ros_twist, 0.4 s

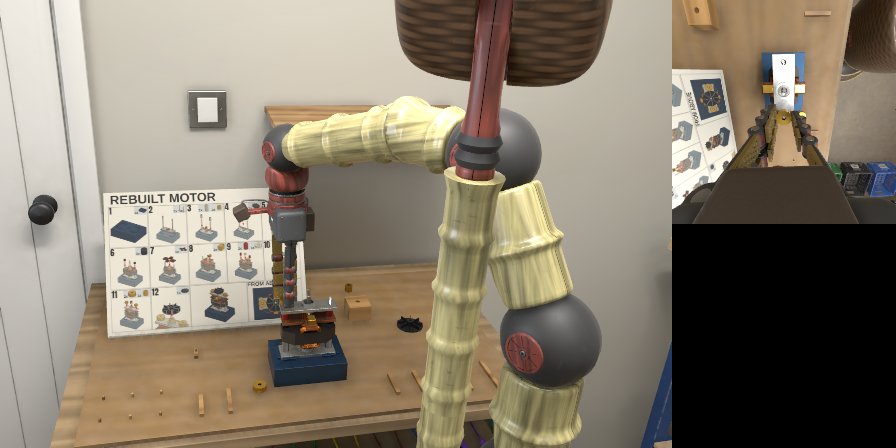R 533 141 182, 0 -1 -100, -99 17 0, 23. Base. Camera -439 520 766, 83 -40 -39, -42 -91 5

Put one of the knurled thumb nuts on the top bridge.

twist: {linear: {x: 0.002, y: 0.001, z: 0.000}, angular: {x: -0.01, y: -0.02, z: -1.96}}
gripper: {position: 0.013}
cmd_vel: {linear: {x: 0.000, y: 0.000}, angular: {z: 0.000}}
